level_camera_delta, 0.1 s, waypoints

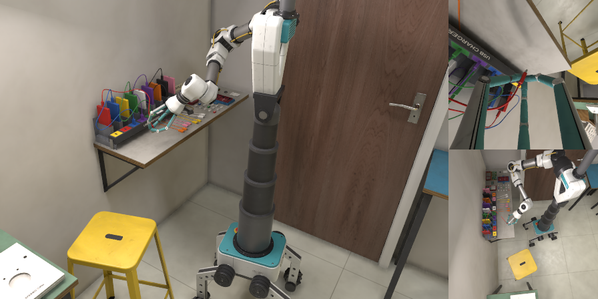R -288 814 1501, -66 74 9, -19 -4 -98, 3, tips 0 -10 199, 4 5 198, -4 5 197. Base. Camera 1737, 2 52 85, 100 -4 0

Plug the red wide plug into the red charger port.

R399484533510533507518t500521492i479484488m521484488 B500500500
